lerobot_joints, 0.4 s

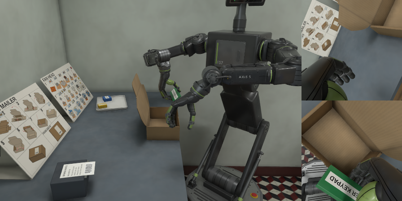R joints 54 57 -54 127 85 -104 103, 311 -189 168, -55 43 -71, 54 -47 -70, 44, tips 15 15 124, 21 74 125, 5 74 125, -13 74 122, -27 88 110. L joints 87 32 -90 83 86 -50 -25, 593 82 182, 24 14 -96, -34 94 5, 50, tips 15 -14 124, 21 -79 125, 4 -79 125, -12 -80 121, -27 -82 109. Torso joints 453. Base. Camera 1247 587 605, -65 -67 -36, -71 70 -2
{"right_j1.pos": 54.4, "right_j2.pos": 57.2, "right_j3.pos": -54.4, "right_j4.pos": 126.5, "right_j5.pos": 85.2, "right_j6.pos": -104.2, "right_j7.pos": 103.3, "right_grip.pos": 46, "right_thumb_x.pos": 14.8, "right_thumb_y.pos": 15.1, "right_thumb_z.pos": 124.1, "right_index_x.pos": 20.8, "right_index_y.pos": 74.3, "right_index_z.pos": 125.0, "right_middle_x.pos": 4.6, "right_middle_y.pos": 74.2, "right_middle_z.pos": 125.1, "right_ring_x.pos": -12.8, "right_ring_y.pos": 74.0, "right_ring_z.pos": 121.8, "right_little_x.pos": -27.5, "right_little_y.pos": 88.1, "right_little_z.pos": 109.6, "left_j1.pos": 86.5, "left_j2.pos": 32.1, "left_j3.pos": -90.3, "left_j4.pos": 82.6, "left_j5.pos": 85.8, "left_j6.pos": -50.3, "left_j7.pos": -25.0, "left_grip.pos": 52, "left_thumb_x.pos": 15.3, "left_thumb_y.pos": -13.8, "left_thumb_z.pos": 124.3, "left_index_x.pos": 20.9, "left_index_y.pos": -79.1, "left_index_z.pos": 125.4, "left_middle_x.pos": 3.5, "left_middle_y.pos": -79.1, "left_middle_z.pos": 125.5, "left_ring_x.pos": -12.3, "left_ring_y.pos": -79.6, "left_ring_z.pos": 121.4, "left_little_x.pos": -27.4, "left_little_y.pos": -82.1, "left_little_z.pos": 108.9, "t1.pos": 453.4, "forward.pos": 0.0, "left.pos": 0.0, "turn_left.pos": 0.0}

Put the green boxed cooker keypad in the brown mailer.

{"right_j1.pos": 68.5, "right_j2.pos": 49.4, "right_j3.pos": -73.0, "right_j4.pos": 127.0, "right_j5.pos": 70.7, "right_j6.pos": -104.2, "right_j7.pos": 116.0, "right_grip.pos": 31, "right_thumb_x.pos": 15.2, "right_thumb_y.pos": 36.1, "right_thumb_z.pos": 120.1, "right_index_x.pos": 20.5, "right_index_y.pos": 63.5, "right_index_z.pos": 123.0, "right_middle_x.pos": 4.2, "right_middle_y.pos": 67.0, "right_middle_z.pos": 122.9, "right_ring_x.pos": -12.4, "right_ring_y.pos": 70.2, "right_ring_z.pos": 120.8, "right_little_x.pos": -27.6, "right_little_y.pos": 89.2, "right_little_z.pos": 109.5, "left_j1.pos": 86.4, "left_j2.pos": 32.2, "left_j3.pos": -90.3, "left_j4.pos": 82.7, "left_j5.pos": 85.7, "left_j6.pos": -50.2, "left_j7.pos": -25.0, "left_grip.pos": 52, "left_thumb_x.pos": 15.4, "left_thumb_y.pos": -13.5, "left_thumb_z.pos": 124.4, "left_index_x.pos": 20.9, "left_index_y.pos": -78.8, "left_index_z.pos": 125.6, "left_middle_x.pos": 3.6, "left_middle_y.pos": -79.2, "left_middle_z.pos": 125.4, "left_ring_x.pos": -12.2, "left_ring_y.pos": -79.7, "left_ring_z.pos": 121.3, "left_little_x.pos": -27.4, "left_little_y.pos": -82.0, "left_little_z.pos": 109.0, "t1.pos": 454.5, "forward.pos": 0.1, "left.pos": -0.2, "turn_left.pos": 0.0}
